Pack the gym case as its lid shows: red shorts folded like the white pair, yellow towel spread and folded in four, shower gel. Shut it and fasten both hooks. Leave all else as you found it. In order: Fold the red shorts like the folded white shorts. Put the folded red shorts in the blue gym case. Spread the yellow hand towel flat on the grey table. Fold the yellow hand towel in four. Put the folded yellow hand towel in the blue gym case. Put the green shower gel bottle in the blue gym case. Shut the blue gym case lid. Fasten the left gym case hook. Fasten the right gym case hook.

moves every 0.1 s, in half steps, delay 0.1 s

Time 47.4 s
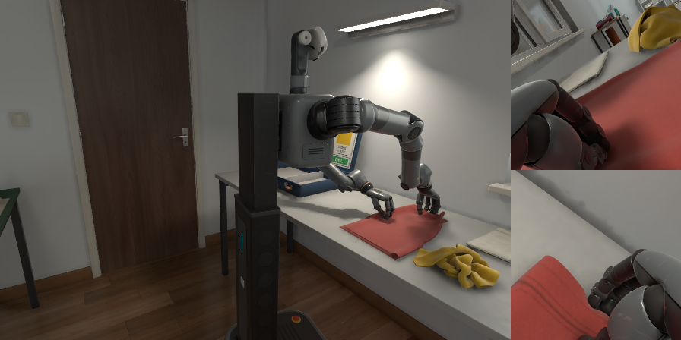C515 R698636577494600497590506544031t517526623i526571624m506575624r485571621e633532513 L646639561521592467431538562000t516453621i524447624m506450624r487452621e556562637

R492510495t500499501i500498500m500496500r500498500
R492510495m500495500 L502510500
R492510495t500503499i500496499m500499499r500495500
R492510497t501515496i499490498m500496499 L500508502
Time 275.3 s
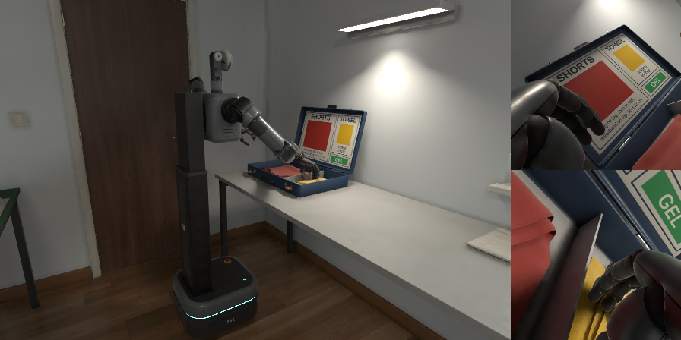C515 R584630696514597479592495539051t517514623i527580625m506582625r484580621e536573607 L489589774564576493424565509041t516482624i526425625m506425625r485424621e399492768

R498428456514492503500m500498499e507472420
R496418446516490503500e503462410
R497422444516490503500e497460411
R493434443514490505500e493458417
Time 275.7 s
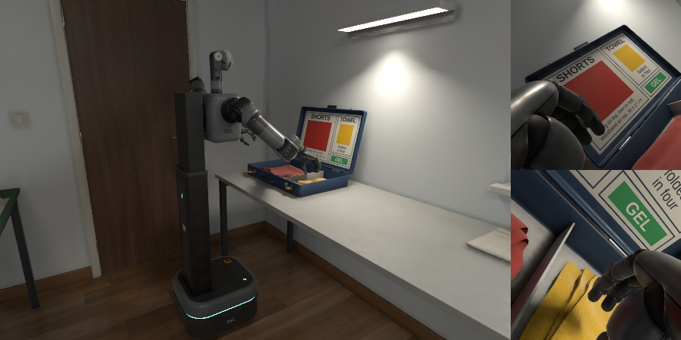C515 R583614687513599490589492544051t517513623i527580625m506580624r484580621e537566589 L489589774564576493424565509041t516482624i526425625m506425625r485424621e399492768

R489448445509492507500
R487452445507492509500
R487454445507492509500
R487454445507494509500
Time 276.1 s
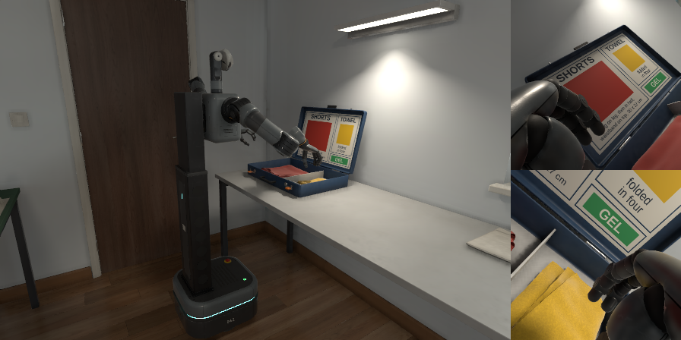C515 R581603675509600499587493549051t517513623i527580625m506580624r484580621e533556572 L489589774564576493424565509041t516482624i526425625m506425625r485424621e399492768

R486458449505494508500
R491474469504496504500
hold
hold
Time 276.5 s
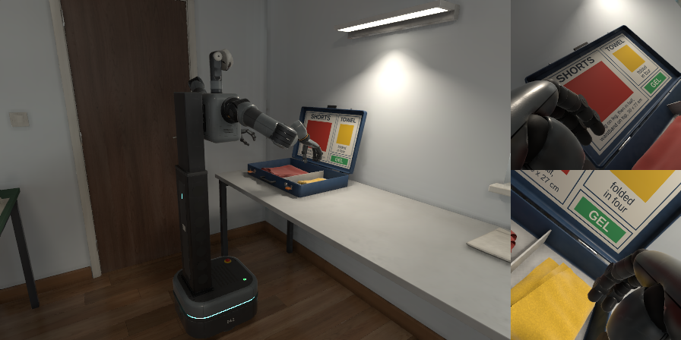C515 R578596667505600503585495552051t517513623i527580625m506580624r484580621e530548564 L489589774564576493424565509041t516482624i526425625m506425625r485424621e399492768

hold
hold
hold
R521514516496498506500t500503500i500499500
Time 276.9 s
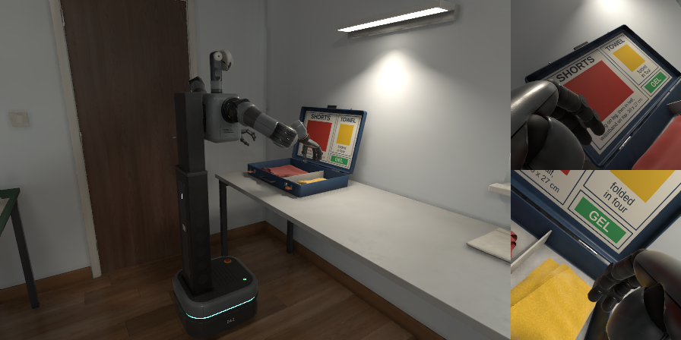C515 R578596667504600503585495552051t517513623i527580625m506580624r484580621e530548564 L489589774564576493424565509041t516482624i526425625m506425625r485424621e399492768

R542528532491496511500t500507500i500496500m500498500r500498500
R551532540489494513500t500502500i500499500m500499500
R549534540487494511500t500508499i500495500m500497500r500498500
R547532538489494511500t500499500i500499500
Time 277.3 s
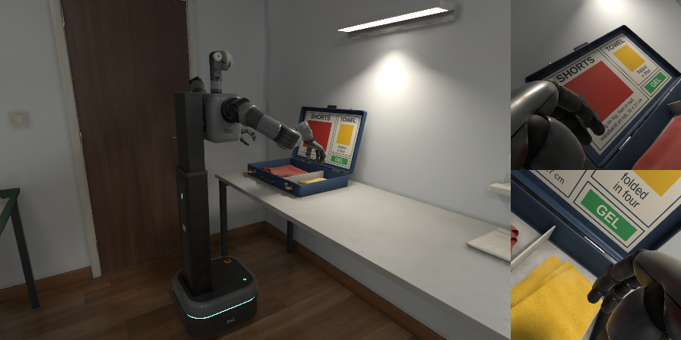C515 R585601672497600497584504555045t517518623i526578625m506579624r485579621e536552573 L489589774564576493424565509041t516482624i526425625m506425625r485424621e399492768

R545530538489494511500t500503500i500497500m500499500r500498500
R547532538489496511500t500498500i500499500m500498500
R547536538489496511500t500499500
R540548531491496509500
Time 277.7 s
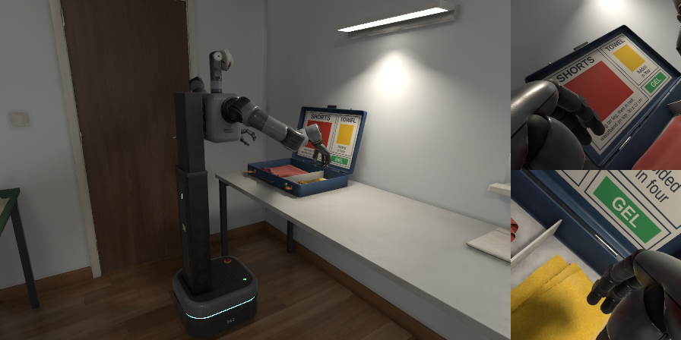C515 R595608680489599487580517557041t517519623i526576625m506577624r485577621e544555589 L488589774564576493424565509041t516482624i526425625m506425625r485424621e399492768

R530560527493496507500m500499500r500499500
R524568524493498507500t500503500i500498500
R522562522493498507500t500500501i500499500
R515538513496498504500
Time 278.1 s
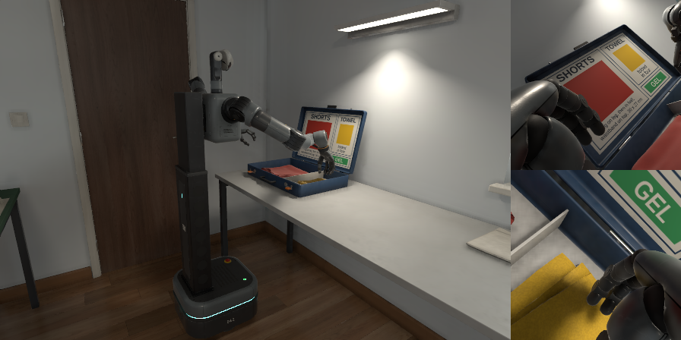C515 R602620687481596480577527558040t517518623i526575625m506576624r485576621e546559604 L489589774564576493424565509041t516482624i526425625m506425625r485424621e399492768

Rt500499500i500501500
hold
hold
R500500498500500500500
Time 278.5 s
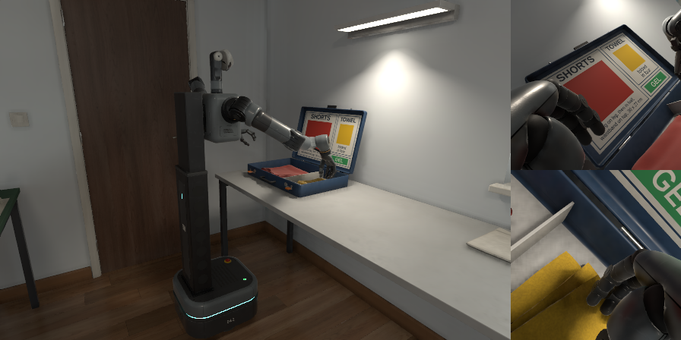C515 R604625688480595478576530558040t517519624i526575625m506575624r485576621e547560609 L489589774564576493424565509041t516482624i526425625m506425625r485424621e399492768

R502506498
R502510498
R500512498
R498512500
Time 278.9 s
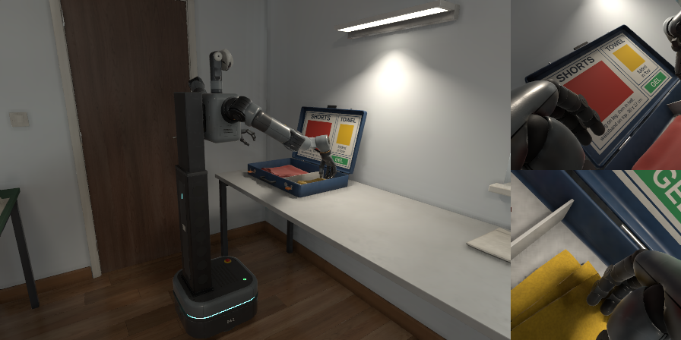C515 R605626688479595478576530558040t517519623i526575625m506575624r485576621e546560609 L489589774564576493424565509041t516482624i526425625m506425625r485424621e399492768

R498512500
R500510500500502500500
R500510500
R500512500
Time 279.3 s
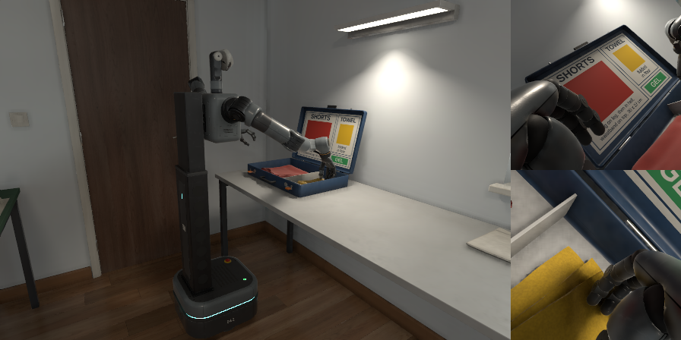C515 R604628688479595478576530557040t517519623i526575625m506575624r485576621e546561610 L489589774564576493424565509041t516482624i526425625m506425625r485424621e399492768

R500512500e500498500
R500512500
R500512498
R500500500
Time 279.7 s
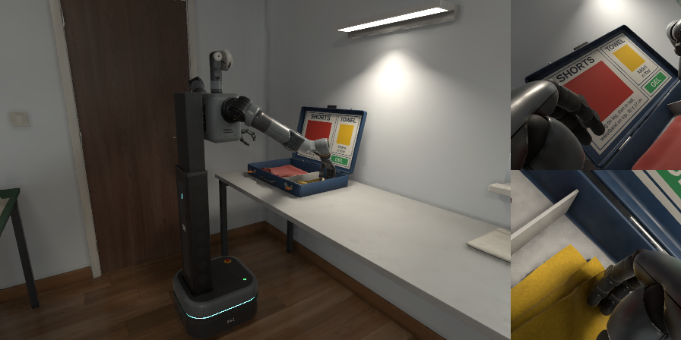C515 R605631688479595478576530557039t517519623i526574624m506575624r485575621e546561610 L488589774564576493424565509041t516482624i526425625m506425625r485424621e399492768

hold
Ri500502500
Rm500501501
hold
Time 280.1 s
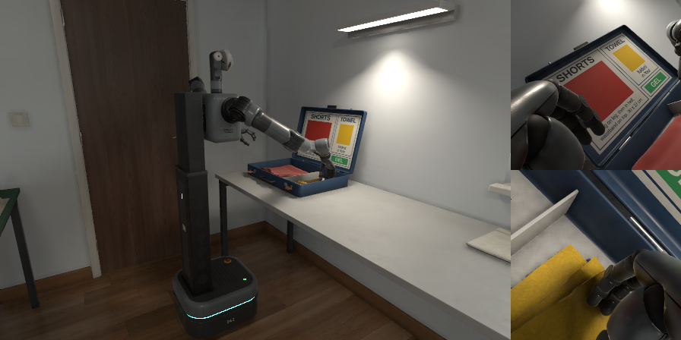C515 R604630688479595478576530557040t517519623i526574624m506575625r485575621e546561610 L488589774564576493424565509041t516482624i526425625m506425625r485424621e399492768

Ri500502501
Ri500502501
R498502502500498500500i500502501
R494502505i500503500
R491502507500498500500
R489502509
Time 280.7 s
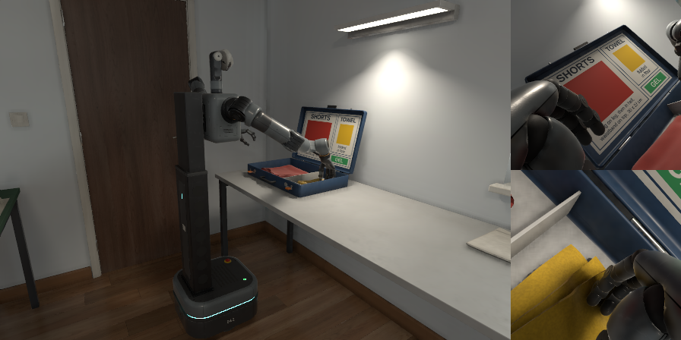C515 R604630689480596478576529558040t517519623i526575625m506575625r485575621e546561610 L489589774564576493424565509041t516482624i526425625m506425625r485424621e399492768

R489502509500498500500
R489502509500496500500
R489502509
R489500507500498502500
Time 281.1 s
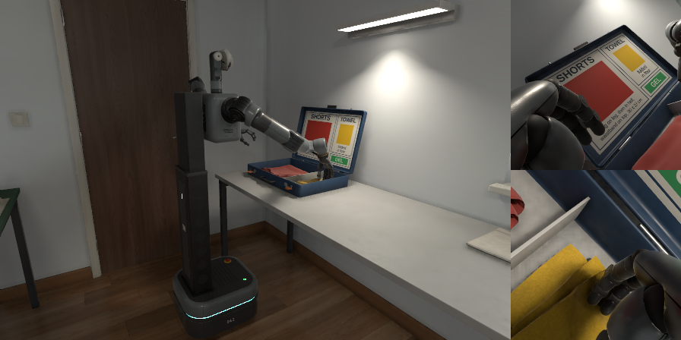C515 R602630691481596478575529560041t517519623i526576625m506576625r485575621e546561610 L489589774564576493424565509041t516482624i526425625m506425625r485424621e399492768

R492500505i500501500
hold
Rm500499499
R500502500
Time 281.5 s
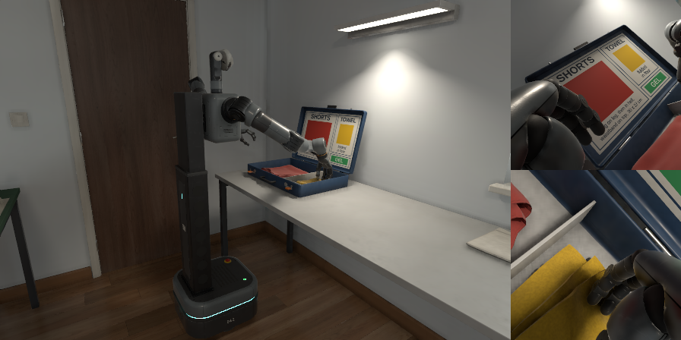C515 R601630692480595478574529560040t517519623i526575625m506575624r485575621e545561611 L489589774564576493424565509041t516482624i526425625m506425625r485424621e399492768

hold
R502502496
R505502492
R507502491500502500500
R509500491
R509500491498502500500
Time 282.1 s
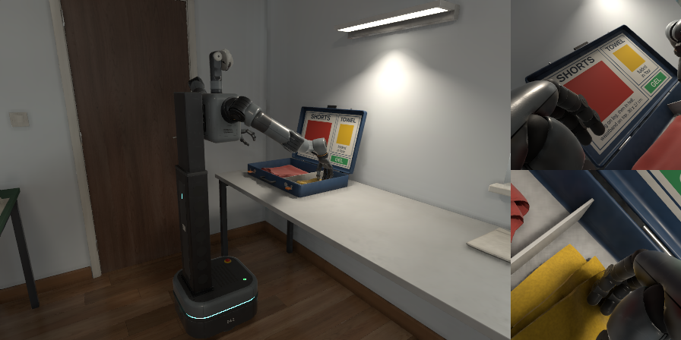C515 R601630691480596478575529560040t517519623i526575624m506575624r485575621e545561610 L488589774564576493424565509041t516482624i526425625m506425625r485424621e399492768

R507500491t500498500i500503501m500502501r500502500
R502482494506492497500
R496460496513480491500m500503501
R494462500513472491500t500498500i500502500m500502500r500501500
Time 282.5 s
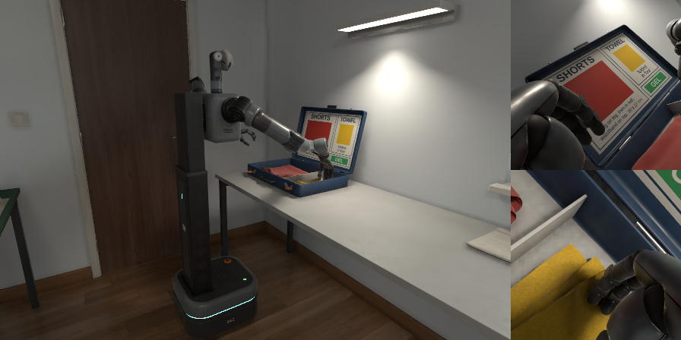C515 R603628689483596480573526563043t517517623i526578625m506577625r485577621e546560605 L489589775564576493424565509041t516482624i526425625m506425625r485424621e399492768

R494482501508468497500i500500499
R496496506504466498500t500498500i500500499r500502500
R497498508504466498500
R498498506504466500500t500498500i500501500m500501500
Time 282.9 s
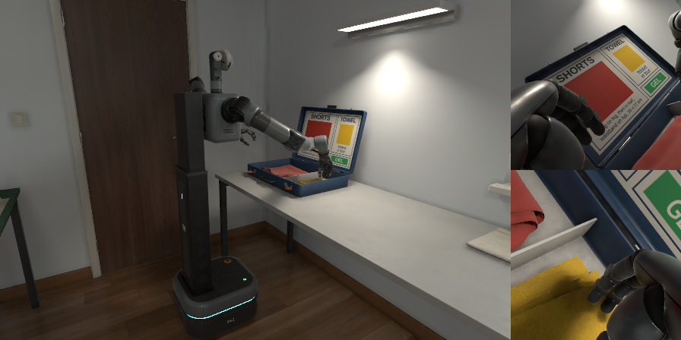C515 R602624689491598482559520579046t517516623i526578625m506578625r485578621e546559602 L489589774564576493424565509041t516482624i526425625m506425625r485424621e399492768

R496498504504466500500r500501500
R496498504506466499500i500502500m500502500r500501500
R496498504506466500500t500499500
R496498504504468500500t500499500r500502500
